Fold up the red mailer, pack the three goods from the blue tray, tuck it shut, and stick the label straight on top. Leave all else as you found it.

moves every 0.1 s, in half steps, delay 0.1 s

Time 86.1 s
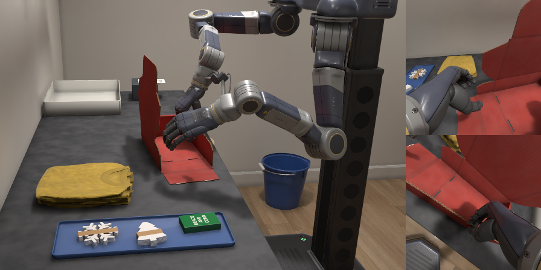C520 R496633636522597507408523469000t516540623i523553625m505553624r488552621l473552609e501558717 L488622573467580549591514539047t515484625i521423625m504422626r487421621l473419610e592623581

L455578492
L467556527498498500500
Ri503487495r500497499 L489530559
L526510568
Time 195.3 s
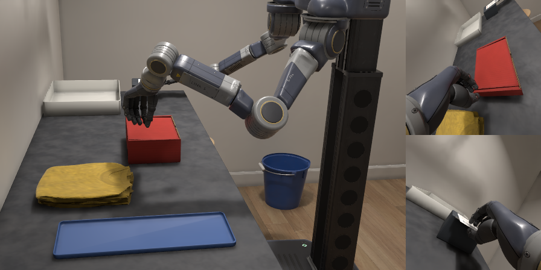C520 R460627780419557488443418491008t515536623i521559625m504561625r488561622l472563609e577580770 L463612588497600504558505418008t515465624i521442625m504442625r488441622l472439609e545596551

Ri500498501r500494500
Rt500503501i500497501m500496501r500494500l501495500
Rt500504500i500496500m500496500r500495500l501495500
Rt500505500i500494500m500495500l500495500
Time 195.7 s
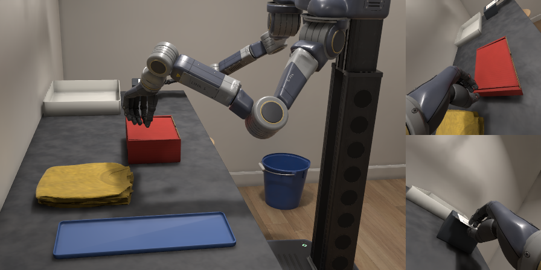C520 R460627780419557488443418491005t515537625i521557626m504557625r488554622l472557609e577580770 L463612588497600504558505418008t515465624i521442625m504442625r488441622l472439609e545596551

Rt500506500i500494500m499500500r500499499
Rt500505498i500498499m500499499r500498499l500497500
Rt501511496i500495497m500497498
Rt502517493i499492495m500495498r500498499
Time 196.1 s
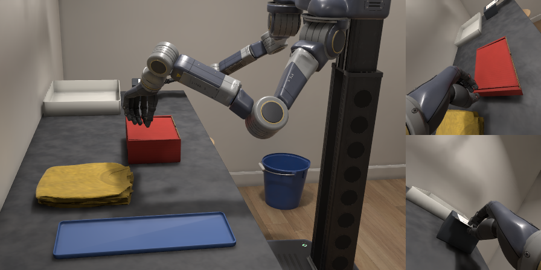C520 R460627780419557488443418491003t515538625i521555627m504556626r488553622l472552609e577580770 L463612588497600504558505418008t515465624i521442625m504442625r488441622l472439609e545596551

Rt502518493i499491495r500498499
Ri499490496m500494498r500497499
hold
Rt502514495i500490496
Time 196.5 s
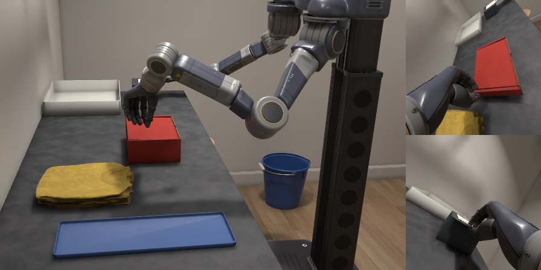C520 R460626780419557488444418491000t515541624i520554625m503555625r487552622l472551609e577580770 L463612587497600504558505418008t515465624i521442625m504442625r488441622l472439609e545596551

Ri500490496r501496499
hold
R502502498499500496500
R504496499499500494500
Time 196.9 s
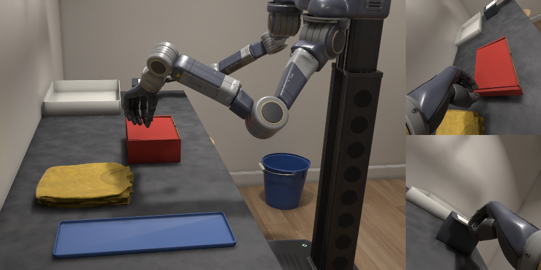C520 R460626780419557488443418491000t515541624i521554625m503555625r487552622l472551609e577579770 L463612587497600504558505418008t515465624i521442625m504442625r488441622l472439609e545596551

R506486499500500490500
R508472499500500490500
R514452500501500494500e518454513
R518436501e522454512
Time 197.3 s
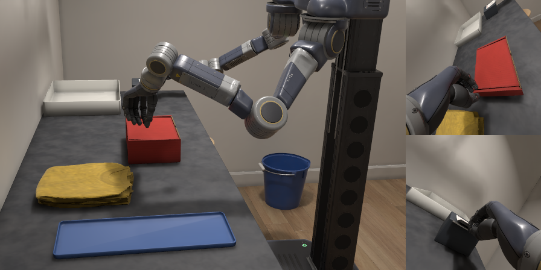C520 R461621780422562488439422491000t515543623i521553625m504553625r488549621l472551609e580572773 L463612588497600504558505418008t515465624i521442625m504442625r488441622l472439609e545596551

R516426501499500504500e527460507
R514424500498500510500e528470503 L500500498
R512440500499500508500e522474502
R508462499499500506500e510484502
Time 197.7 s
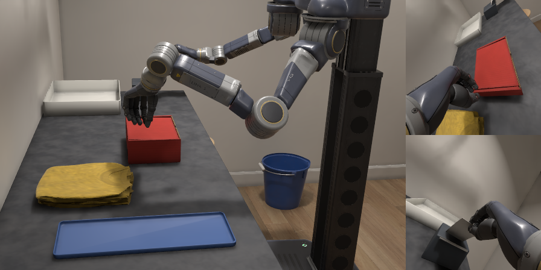C520 R464607781420559488442419491000t515543624i521553625m504553625r488549621l472551609e585566774 L463612587497600504558505418008t515465624i521442625m504442625r488441622l472439609e545596551

R504480499e504492501
hold
hold
hold
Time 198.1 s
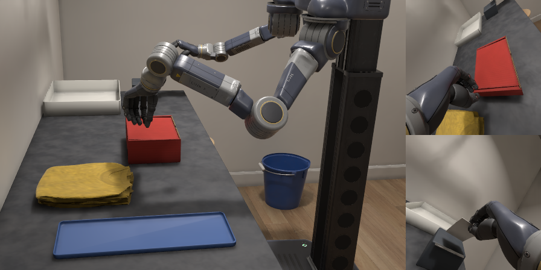C520 R465604781419558488443418492000t515543624i521553625m504553625r488549621l472551609e587563774 L463612588497600504558505418008t515465624i521442625m504442625r488441622l472439609e545596551

R502498480t501513495i499490496m501495497l500499500
R501498458
R503498425
R505498395500500502500e529540485
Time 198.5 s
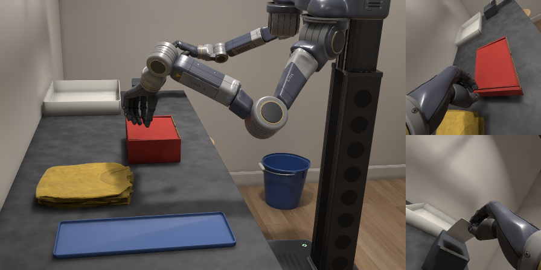C520 R464604774419557488443418492000t515543624i521553625m504553625r488549621l472550609e589565773 L463612588497600504558505418008t515465624i521442625m504442625r488441622l472439609e545596551

R505496379e516528489
R505496371500498502500e503518494
R503498369e495528493
R503500370e493552484
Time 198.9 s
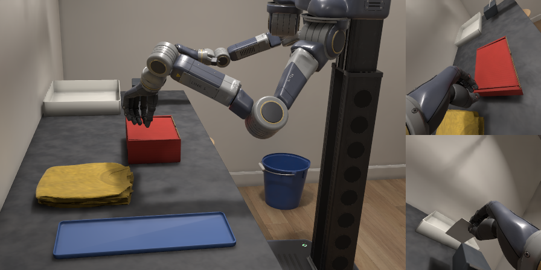C520 R465603747418556487444417492000t515543624i521553625m504553625r488549621l472550609e593571771 L463612587497600504558505418008t515465624i521442625m504442625r488441622l472439609e545596551

R503500379e492572474
R504498385502498502500e485572471
R503496381e452530495
R502498374e416500515
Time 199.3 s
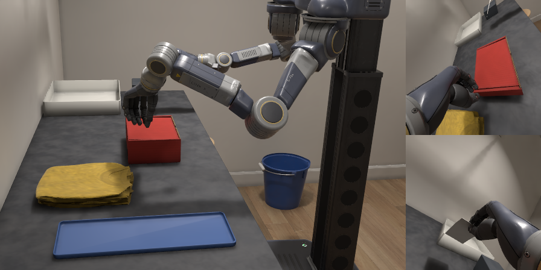C520 R465602716418555486446417492000t515543624i521553625m504553625r488549621l472550609e588586766 L463612587497600504558505418008t515465624i521442625m504442625r488441622l472439609e545596551

R502502374502500500500e404514503
R502502374
R504498373
R504498373500500502500
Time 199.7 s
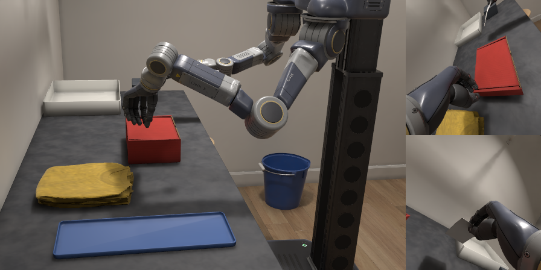C520 R465603688418555486445417491000t515543624i521553625m504553625r488549621l472550609e567593763 L463612587497600504558505418008t515465624i521442625m504442625r488441622l472439609e545596551

R504498373
R503498370500498502500
R503496370
R505496371500498502500
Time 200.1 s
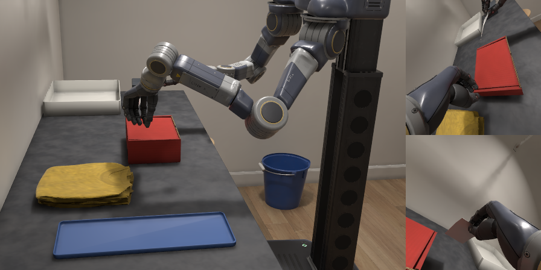C520 R466602659417555486446416491000t515543624i521553625m504553625r488549621l472550609e551609742 L463612587497600504558505418008t515465624i521442625m504442625r488441622l472439609e545596551

R505498379
R506498389499498504500e482542387
R504500397e478524398
R505506401e454498417
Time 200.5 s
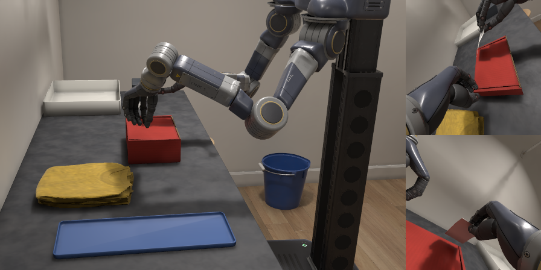C520 R466603637417554486447416491000t515543624i521553625m504553625r488549621l472550609e546617723 L463612587497600504558505418008t515465624i521442625m504442625r488441622l472439609e545596551

R505512414499498506500e451488434
R507532450499498506500t501512496i500489496e480496466
R513544486499500506500e507504493
R520544502
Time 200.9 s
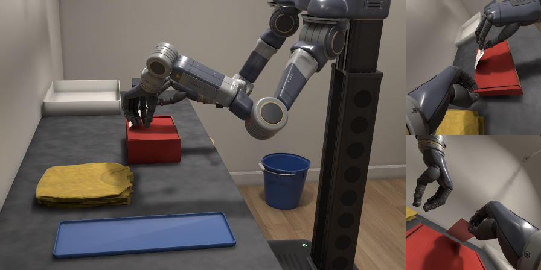C520 R467608622416552486449414491000t515542624i521553625m504553625r488549621l472550609e538617709 L463612587498600504558505418008t515465624i521442625m504442625r488441622l472439609e545596551

R526536505
R525534507
R523532506
R520528504
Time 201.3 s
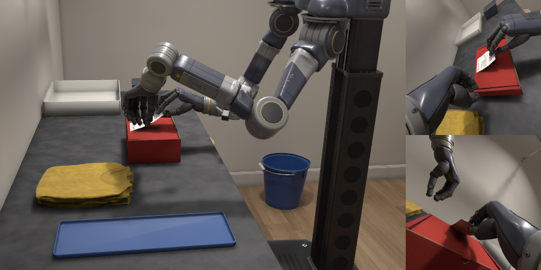C520 R472617623415550485450414491000t515542624i522552625m504553625r488549621l472550609e544619710 L463612587497600504558505418008t515465624i521442625m504442625r488441622l472439609e545596551

R516522503
R511516504500500502500e503500505
R508510503e497500504
hold
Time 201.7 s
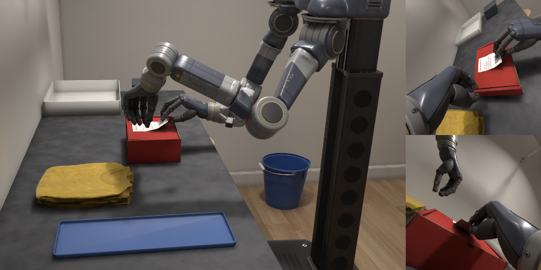C520 R475621623415550485451413491000t515542624i522552625m504553625r488549621l472550609e547620711 L463612587497600504558505418008t515465624i521442625m504442625r488441622l472439609e545596551

hold
hold
hold
hold
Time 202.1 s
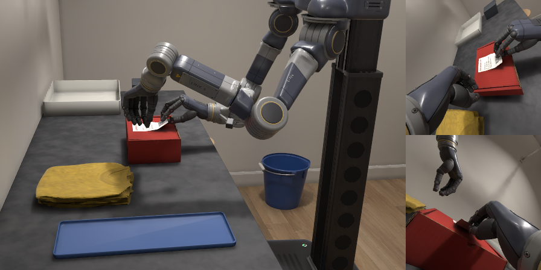C520 R475622623415550485451413491000t515542624i522552625m504553625r488549621l472550609e547621711 L463612587497600504558505418008t515465624i521442625m504442625r488441622l472439609e545596551

hold
R501498504
hold
hold
L500500512
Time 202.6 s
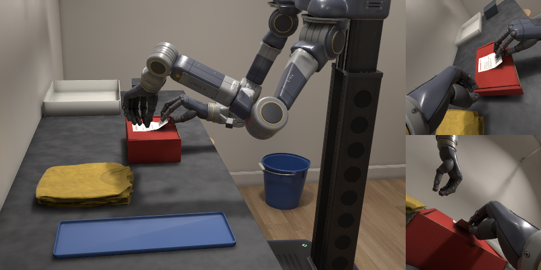C520 R475622623415550485451413491000t515542624i522552625m504553625r488549621l472550609e547621711 L463612587497600504558505418008t515465624i521442625m504442625r488441622l472439609e545596551

L495504526
L490510547e488500512
L484514564e482500519
Rt501513495i498489495 L482516578e477502528
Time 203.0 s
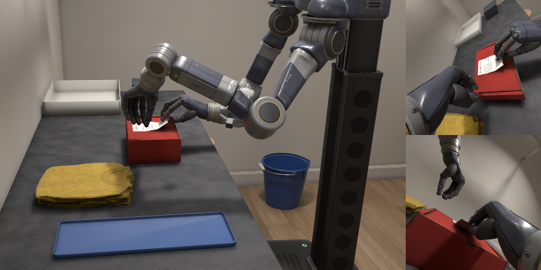C520 R475622623415550485451413491000t515542624i522552625m504553625r488549621l472550609e547621711 L462614593498600504558505418008t515465624i521442625m504442625r488441622l472439609e543596553

L481518584e474502532
L479518586
L480518580
L489524549
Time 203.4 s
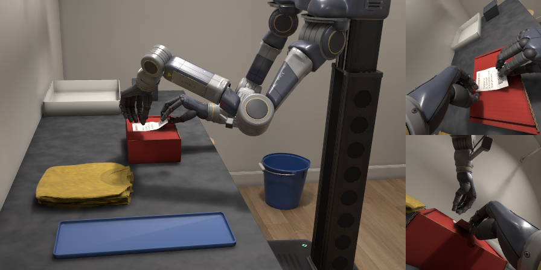C520 R475622623415550485451413491000t515542624i521552625m504553625r488549621l472550609e547621711 L457618610498600504558505418008t515465624i521442625m504442625r488441622l472439609e537596560

L499528516
L502528502
L502526498
L502520500
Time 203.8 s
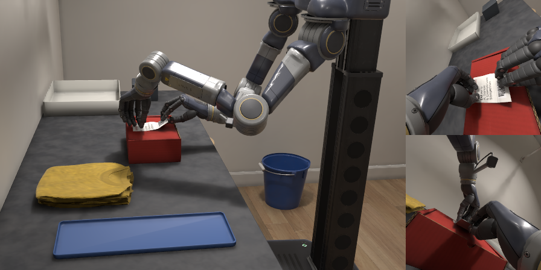C520 R475622623415550485451413491000t515542624i521552625m504553625r488549621l472550609e547621711 L455624617498600504558505418008t515465624i521442625m504442625r488441622l472439609e536598564

Rt501510496i499492496m500497498 L504522501
Rt500503499i500497499m500499500 L502522502t500501501
Rt500499500i500501500m500501500r500501500l500501500 Lt500502501
Rt500498500i500502500m500502500r500503500l500503500 L502522502500500500500
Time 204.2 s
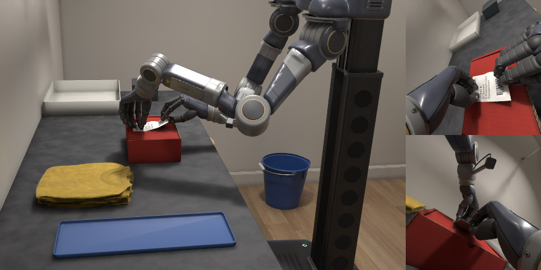C520 R475622623414550485451413491000t515542624i521553625m504554625r488549621l472550609e547620711 L455624616497600504558505419007t515463624i521442625m504442625r488441622l472439609e537598564

Rt500497500i500503500m500503500r500504500l500504500
Rt500496500i500504500m500505500r500505500l500505500 Lt500502501
Rt500492500i500507500m500506500r500508500l500508500
Rt500492500r500509501l500507500 Lt500503501
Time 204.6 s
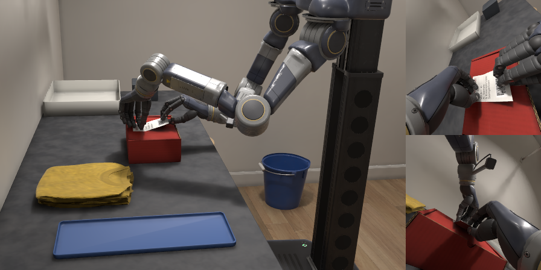C520 R475622623415550485451413491003t515538624i521556625m504557625r488553621l472554609e547621711 L455624616496600504558506419007t515464624i521442625m504442625r488441622l472439609e537599564

Rt500493500l500507500 Lt499503501
Rl500505500
Rl500503500
Lt499503501
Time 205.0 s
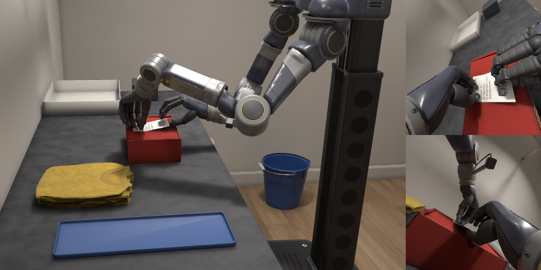C520 R475622623414550485451413491017t515529624i521561625m504561625r488561622l472564609e547621711 L455624616496600504558506419008t516464624i521442625m504442625r488441622l472439609e537599564

hold
Rt500501500
hold
Ri500501501m500501501r500502500l500501500 Lt498503501
R502500502
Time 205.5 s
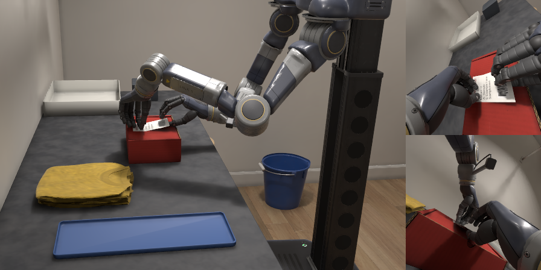C520 R475622623414550485451413491017t515530624i521561625m504561625r488561622l472564609e547621711 L455624617496600504558506419008t515464624i521442625m504442625r488441622l472439609e537599564

R504498503t499499500i500502500m500503500r500503500l500502500 Lt498504501
R506494501
R510492502t499498500i500502500r500502500l500502500
R515494505t500499500m500501500
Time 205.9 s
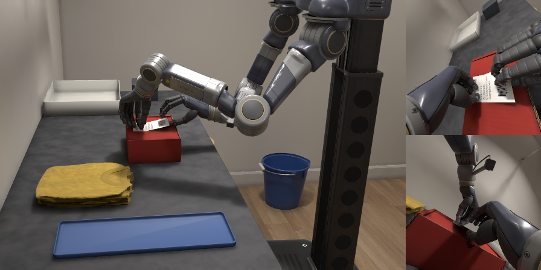C520 R477621624415550485451413491020t515529624i521564625m504564625r488565622l472566609e548621712 L455624617496600504558506419008t515465624i521442625m504442625r488441622l472439609e537599564

R515496505t500499500i500502500m500501500r500501500l500502500
R517496505m500501500 Lt499504502
R519496507t500499500i500502500m500502500r500502500l500502500
R517490517e513502519
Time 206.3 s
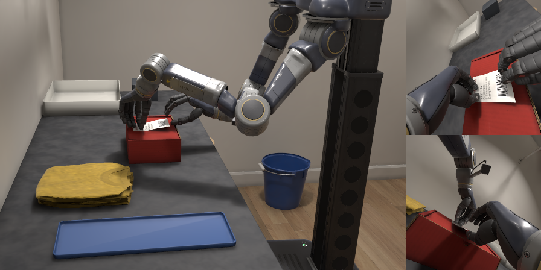C520 R481620625415550485451413491023t515528624i521566626m504566625r488566622l472568609e551622713 L455624617496600504558506419008t515464625i521442625m504442625r488441622l472439609e537599564

R513484527t500499500
R508486526
R505490517
R503496509
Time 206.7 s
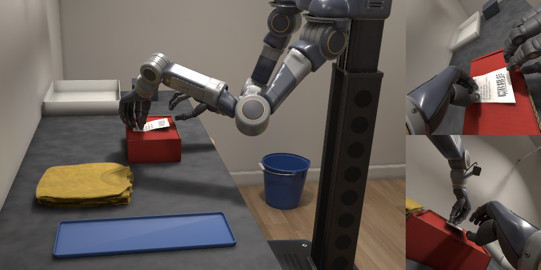C520 R483617629415550485451413491024t514527624i521566626m504567625r488567622l472569609e553622717 L455624617496600504558506419008t515465625i521442625m504442625r488441622l472439609e537599564

Lt499504500
hold
hold
hold
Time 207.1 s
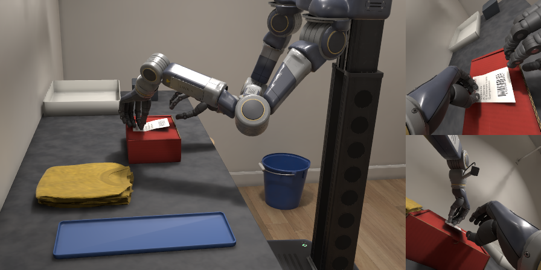C520 R483617630415550485451413491024t514527624i521566626m504567625r488567622l472569609e553621718 L455624617496600504558505419008t515465624i521442625m504442625r488441622l472439609e537599564

Lt499504501
R498500500
hold
hold
hold
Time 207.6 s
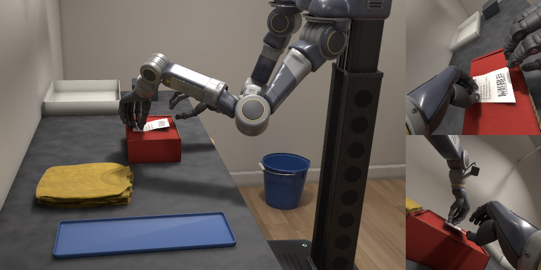C520 R483617630415550485451413491024t514527624i521566626m504567625r488567622l472569609e553621718 L455624617496600504558506419008t515465624i521442625m504442625r488441622l472439609e537599564

R496496511t501499500 L504514501
R493488525t501498500i500502500m500502500r500501500l500502500 L504502501t499504502
R492478545 L502480500
R491468563t500498500i500502500m500502500r500502500l500502500 L508460501
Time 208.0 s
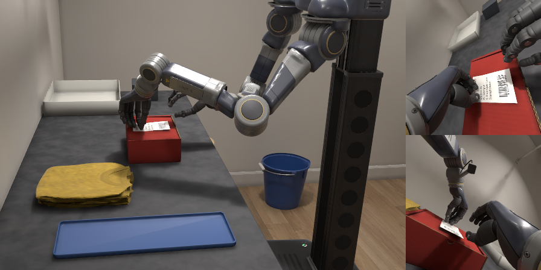C520 R481614635415550485451413491027t515526624i521568626m504568625r488568622l472571609e551620723 L455623617497600504558505419011t514468625i521442625m504442625r488441622l472439609e536598564

R491464576 L531468508t501499499e508498487
R490464577t500498500i500502500m500502500r500502500l500502500 L551492511t501497499
R489466571m500501500 L541514507t501497499
R489470561t500498500i500502500m500502500r500502500 L522526504
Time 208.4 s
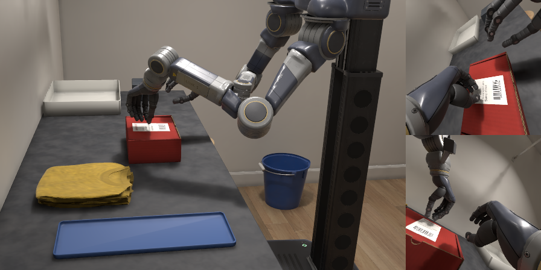C520 R479606652415550485451413491031t515524624i521570626m504570625r488570622l472573609e549611740 L463620618496600504558506419010t515466625i521442625m504442625r488441622l472439609e540601562

R490474555m500501500e501460553 L508532501
R491478549 L502526500
R497486530500500500500 L502492500
L508468501
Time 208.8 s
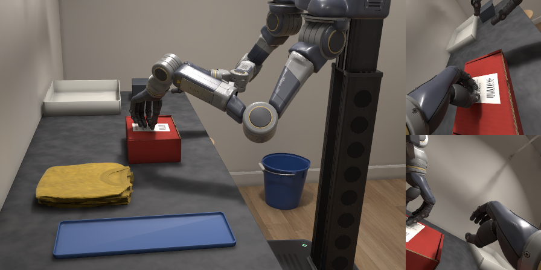C520 R477602662415550485451413491033t515523624i521571626m504571625r488572622l472573609e550603749 L464624619497600504558505419009t515465625i521442625m504442625r488441622l472439609e542602562

L526468505
L547488508
L547506508500498500500
L531516506
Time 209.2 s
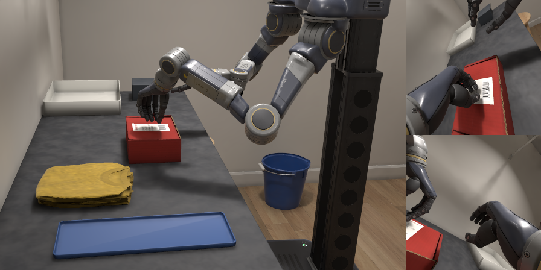C520 R477602662415550485451413491033t515523624i521571626m504571625r488572622l472573609e550603749 L471620620497600504558505419009t515465625i521442625m504442625r488441622l472439609e546605562

L514524502
L504526501
L502522498
L502512498
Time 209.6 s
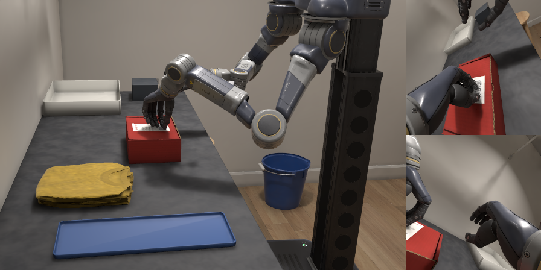C520 R477602662415550485451413491033t515523624i521571626m504571625r488572622l472573609e550603749 L473625620497600504559506419008t515465624i521442625m504442625r488441622l472439609e549608563

L502512500
hold
hold
L500504500e499496494
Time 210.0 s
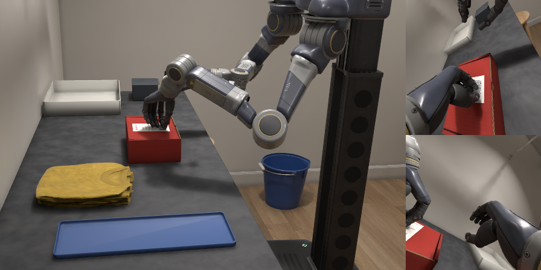C520 R477602662415550485451413491033t515523624i521571626m504571625r488572622l472573609e550603749 L473625620497600504559505419008t515464624i521442625m504442625r488441622l472439609e549608563

L502494500
L502474500
L503454494t500504500i500497500m500497500r500498500l500497500
L516452454504492499500t500503500
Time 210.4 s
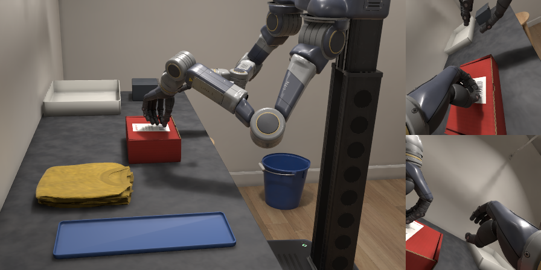C520 R476602662415550485451413491033t515523624i521571626m504571625r488572622l472573609e550603749 L473621620497600504558505419009t515465624i521442625m504441625r488441622l472439609e548606561

L528460412507482497500t500504500i500496500m500496500r500496500l500496500
L533464394507478497500t500503500i500497500m500497500r500496500l500497500
L534464392507480497500t500504500i500496500m500496500r500496500l500496500e544502467
L532466398507482495500t500504500i500496500m500496500r500496500l500496500e541498467
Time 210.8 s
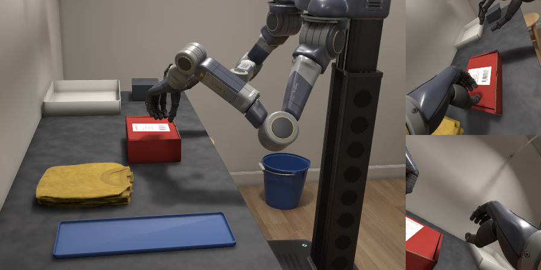C520 R477602662415550485451413491033t515523624i521571626m504571625r488572622l472573609e550603749 L479611598498600509570508429019t515470624i521436625m504436625r488435622l472434609e556607554

L529470406505482495500r500497500
L521478431503486496500t500502500i500498500m500498500l500498500
R502498502 L514484458502492498500
L507492481
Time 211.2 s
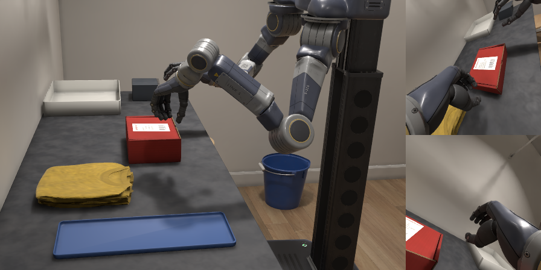C520 R477602662415550485451413491033t515523624i521571626m504571625r488572622l472573609e550603749 L484606583499599513577509437025t515473624i521433625m504433625r488433622l472431609e562606550

hold
hold
R502500500
hold
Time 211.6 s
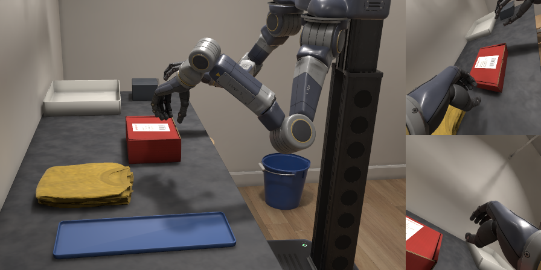C520 R477602662415550485451413491033t515523624i521571626m504571625r488572622l472573609e550603749 L484606582499599512577509437025t515473624i521433625m504433625r488432622l472430609e562606550

hold
hold
L502498502
hold
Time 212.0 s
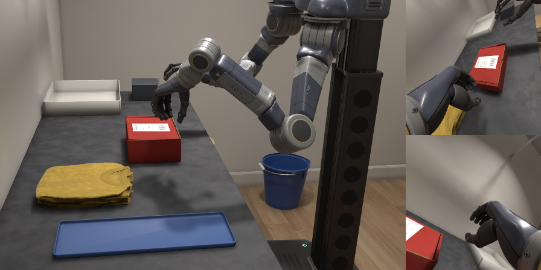C520 R477602662415550485451413491033t515523624i521571626m504571625r488572622l472573609e550603749 L484606582499599512577509437025t515473624i521433625m504433625r488432622l472430609e562606550

hold
hold
hold
hold
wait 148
done
